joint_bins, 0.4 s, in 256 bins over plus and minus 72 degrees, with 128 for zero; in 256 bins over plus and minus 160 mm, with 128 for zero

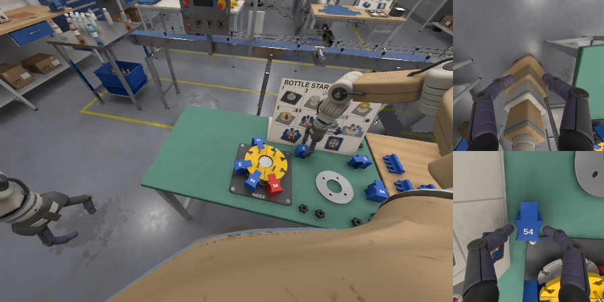R joints 91 57 -123 78 -59 7 -39, 378 -494 58, 0 0 -100, -88 48 0, 50, tips 0 -34 146, 0 33 146. L joints 107 58 -117 130 -75 -2 -55, 289 346 153, 0 0 -100, 83 -56 0, 47, tips 0 32 146, 0 -32 146. Torso joints 582. Base. Head -17 54. Camera 87 -22 621, 55 -17 -82, -30 -95 0

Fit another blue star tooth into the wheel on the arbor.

125 127 128 126 130 128 128 53 128 140 126 128 113 126 128 128 128 128 128 128 128 96 128 128 128 128 128 128 128 128 128 128 128 128
